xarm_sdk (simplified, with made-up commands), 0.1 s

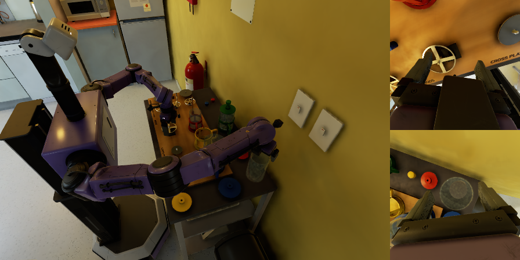R 726 -238 159, 36 22 -91, 50 -86 0, 94. L 398 139 56, 0 0 -100, -54 -84 0, 94. Base. Camera 322 -675 818, 18 69 -70, 96 -29 -3
right.set_servo_cartesian([725.5, -238.2, 159.2, -179.7, -25.0, 30.1])
right.set_gripper_position(850)
left.set_servo_cartesian([397.7, 138.9, 55.7, 180.0, -0.2, -33.0])
left.set_gripper_position(850)
base.move(0.0, 0.0, 0.0)

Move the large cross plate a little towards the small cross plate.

right.set_servo_cartesian([725.3, -238.4, 159.0, -179.8, -25.0, 30.1])
left.set_servo_cartesian([397.1, 176.2, 42.7, 180.1, 0.0, -42.5])
